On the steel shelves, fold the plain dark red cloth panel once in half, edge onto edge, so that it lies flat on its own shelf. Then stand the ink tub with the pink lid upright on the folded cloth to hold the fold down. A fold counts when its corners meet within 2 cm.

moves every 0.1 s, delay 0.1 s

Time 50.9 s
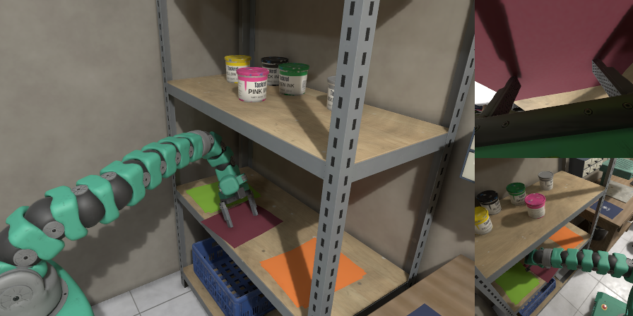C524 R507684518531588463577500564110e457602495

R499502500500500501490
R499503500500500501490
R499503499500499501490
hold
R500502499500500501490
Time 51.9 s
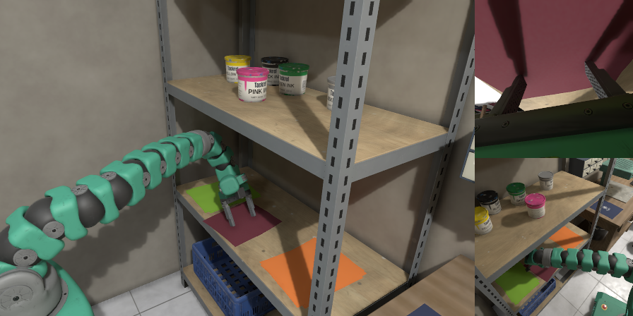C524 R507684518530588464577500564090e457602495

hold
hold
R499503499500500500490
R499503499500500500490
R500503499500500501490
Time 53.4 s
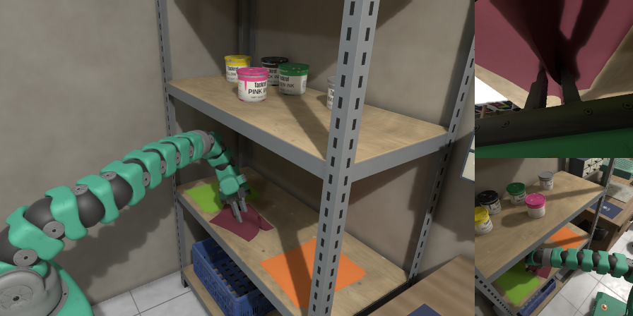C524 R507684518531588464577500564021e457602495

R500503499500500500490
R500502499500500501494
R500503499500500501494
hold
hold
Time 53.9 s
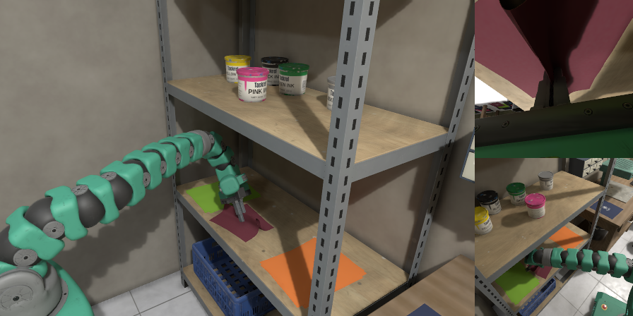C524 R507684518530588464577500564002e457602495

hold
R499502499
hold
R500503499
hold
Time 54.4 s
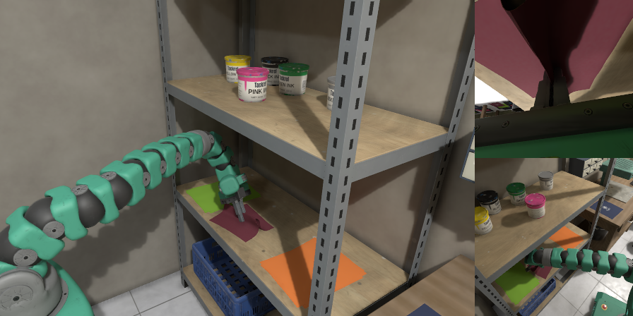C524 R507684518530588464577500564002e457602495

hold
hold
R500502499
hold
hold
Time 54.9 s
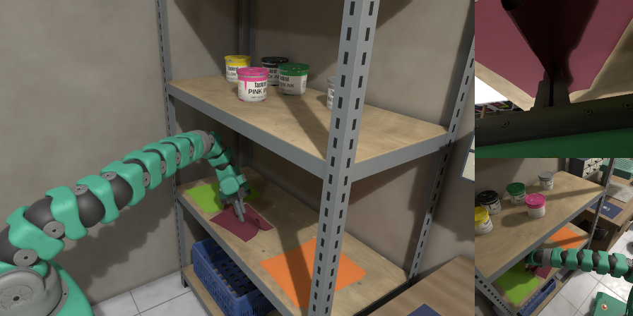C524 R507684518530588464577500564002e457602495

R500503499
hold
hold
R500502499
hold
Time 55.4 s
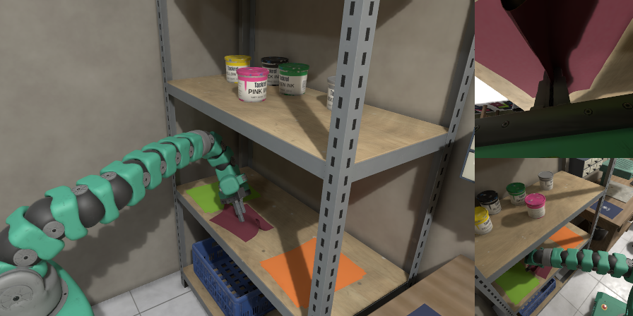C524 R507684518530588464577500564002e457602495

hold
R500503499
hold
hold
R500502499
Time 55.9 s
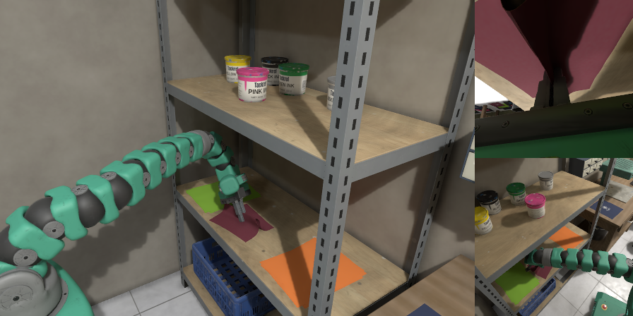C524 R507684518530588464577500564002e457602495

hold
hold
R500503499
hold
hold
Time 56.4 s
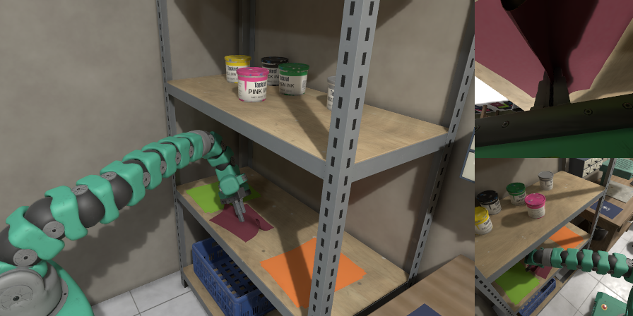C524 R507684518530588464577500564002e457602495

R500502499
hold
hold
R500503499
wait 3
R500502499
hold
hold
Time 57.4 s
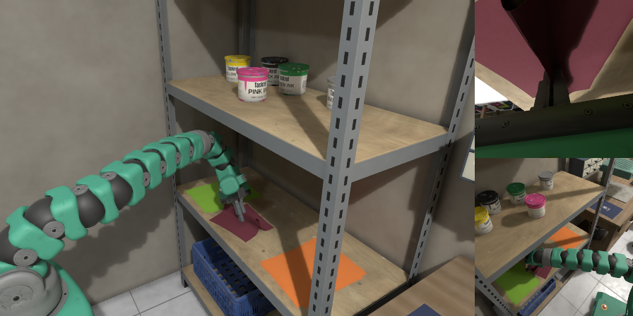C524 R507684518530588464577500564002e457602495

hold
R503499499503497497500
R507494499507493494500
R509489498510491491500e489468485
R511484498511491490500
R512483498512490490500
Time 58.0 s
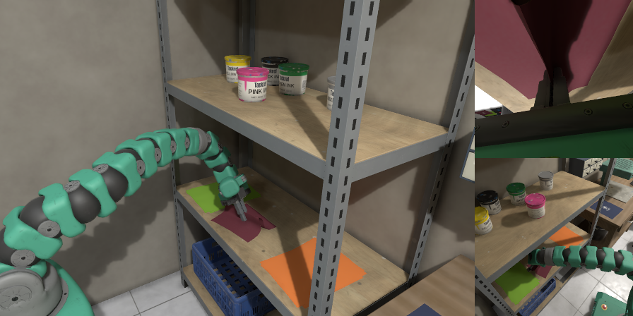C524 R510682518543588477569485571002e452590490

R511484499512490490500
R511484499512490490500
R511484500513489491500
R511485499513490493500
R511485499514490493500
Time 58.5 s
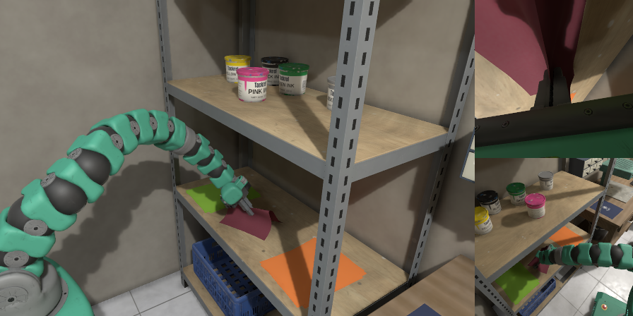C524 R517674518559580507549457576002e444579482

R511487501515489493500
R512486500514490494500
R511488500514490494500
R511487500515490494500e498512482
R510486500515489494500e505510484
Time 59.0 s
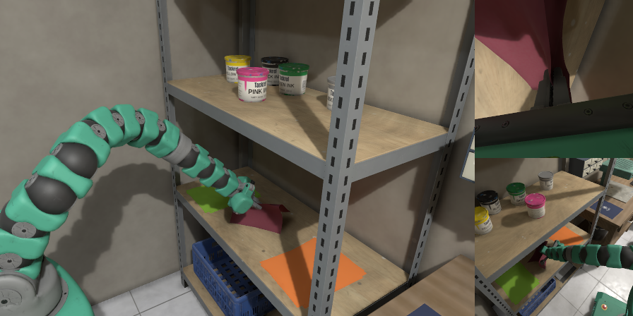C524 R522668518563568536530435570002e441581474

R510488500515489494500e512509485
R509495496513490494500e520511487
R507504494511492495500e523514488
R502519488507496497500e519519491
R498529484502498499500e513522494
